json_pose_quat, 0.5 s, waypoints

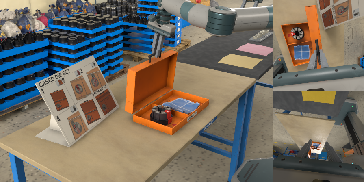R 470 -334 1159, 1 66 -75, -100 2 0, 60. L 605 509 1091, 22 0 -98, 98 0 22, 12. Base. Camera -256 1838 1589, 54 -74 -40, -81 -59 0
{"right": {"position": [0.470, -0.334, 1.159], "rotation": [0.255, -0.655, 0.667, 0.248], "gripper": 0.060}, "left": {"position": [0.605, 0.509, 1.091], "rotation": [0.078, 0.703, 0.703, 0.075], "gripper": 0.012}, "base": [0.000, 0.000, 0.000]}

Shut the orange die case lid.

{"left": {"position": [0.464, 0.511, 1.048], "rotation": [0.074, 0.705, 0.702, 0.071], "gripper": 0.000}}
